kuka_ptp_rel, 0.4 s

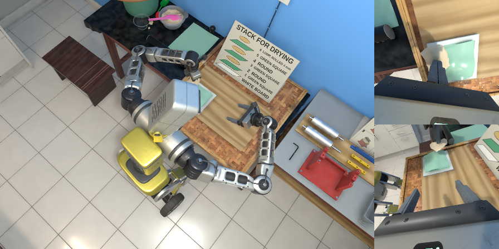R joints 69 58 -65 100 -51 70 -63, 430 -135 172, -9 82 -56, 99 11 0, 90. L joints 74 45 -65 111 -101 102 44, 435 181 120, 11 -3 -99, -29 -96 -1, 0. Torso joints 285. Base. Camera -215 -386 1471, 29 26 -92, 73 -68 4

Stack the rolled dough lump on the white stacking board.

R: PTP_REL {A1 1.47, A2 0.36, A3 -2.04, A4 0.02, A5 0.90, A6 -0.71, A7 -0.61}
L: PTP_REL {A1 -0.76, A2 -6.92, A3 -6.92, A4 4.09, A5 -3.57, A6 -3.22, A7 8.87}
